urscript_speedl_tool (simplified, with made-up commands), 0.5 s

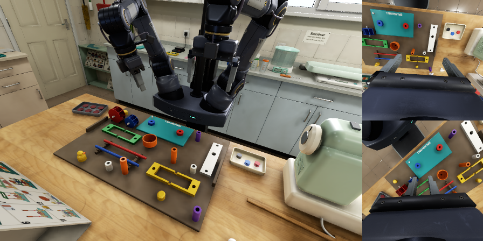R -134 259 604, 26 95 15, 51 0 -86, 28. L 96 181 481, 0 100 0, 91 0 -42, 110. Base. Camera 491, 4 56 83, 100 -7 0

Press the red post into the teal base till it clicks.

right: speedl(in_tool([-0.081, 0.076, 0.082, -0.23, 0.29, 0.58]), a=5)
right: rq_move(189)
left: speedl(in_tool([0.000, 0.000, 0.000, 0.00, 0.00, 0.00]), a=5)
left: rq_move(0)
set_base([0.000, 0.000, 0.000])
